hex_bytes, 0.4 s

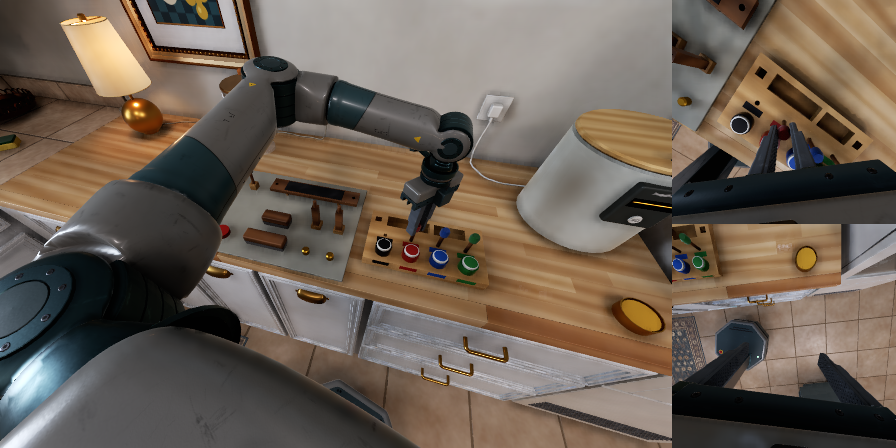R 524 278 -16, 0 100 0, 87 0 -50, 128. L 209 499 407, 0 100 0, 87 0 50, 22. Base. Head 30 50. Camera 1504, 0 77 64, 100 0 0

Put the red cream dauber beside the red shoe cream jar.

8008008008008008000007FD808803800800800ABE800800800800800
